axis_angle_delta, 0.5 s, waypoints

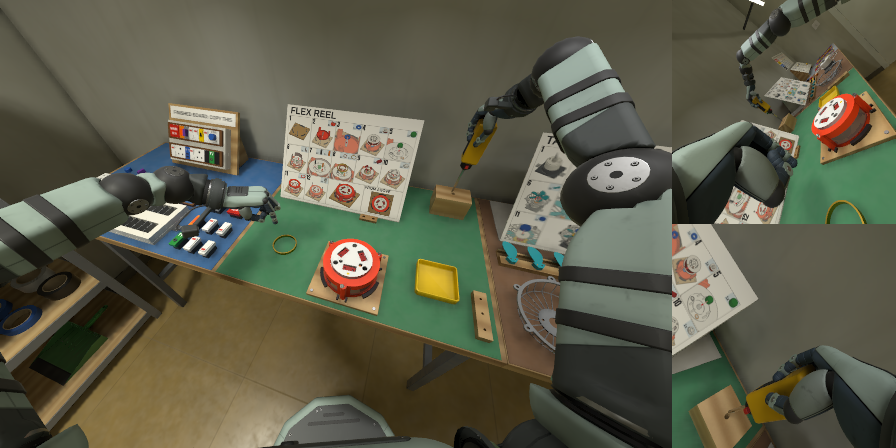R 673 -395 248, 6 5 -100, 100 -7 6, 23, tips 12 25 103, 19 51 103, -2 71 106, -15 67 103. L 513 119 145, 7 -42 -91, -14 89 -42, 0, tips 17 -37 67, 15 -40 104, 5 -37 62, -9 -34 55. Base. Camera 137 -5 520, 69 -4 -73, -6 -100 0

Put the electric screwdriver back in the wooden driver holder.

right position: -0.1 0.0 0.5; rotation: -0.46 -0.88 0.14 0.2; gripper: 0.7; thumb: 0.5 3.9 -2.3; index: -0.2 -1.7 -0.8; middle: 0.6 -2.7 -0.9; ring: 0.2 -0.9 -0.2
left position: -0.1 0.0 0.1; rotation: -0.63 -0.77 0.01 0.1; thumb: 0.0 0.0 0.0; index: 0.0 -0.1 0.1; middle: 0.0 0.0 0.0; ring: 0.0 0.0 0.0
base: 0.0 0.0 0.0
